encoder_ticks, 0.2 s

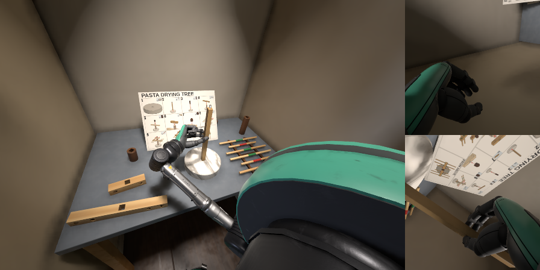R joints 12 11 -11 113 -77 -93 -26, 417 -415 186, -41 -91 0, 91 -41 -4, 13, tips 16 32 124, 24 60 125, 6 60 125, -10 43 56, -22 42 50. L joints 136 -5 -50 48 47 -108 -29, 521 17 673, 49 59 -64, -68 72 15, 20, tips 15 -30 125, 21 -64 125, 4 -64 125, -12 -65 122, -28 -67 109. Torso joints 227. Base. Head -45 31. Camera 127 -64 532, 52 -61 -60, -70 -70 10
2187,2171,1926,3329,1166,991,1756,13,16,32,124,24,60,125,6,60,125,-10,43,56,-22,42,50,3593,1992,1477,2589,2588,815,1723,20,15,-30,125,21,-64,125,4,-64,125,-12,-65,122,-28,-67,109,227,0,0,2048,1532,2403

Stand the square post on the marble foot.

2187,2171,1926,3322,1166,993,1763,0,20,53,117,22,51,122,6,51,121,-10,42,56,-21,41,51,3593,1992,1477,2589,2588,815,1723,20,15,-29,125,21,-65,126,4,-64,125,-12,-65,122,-27,-68,109,227,0,0,2048,1532,2403
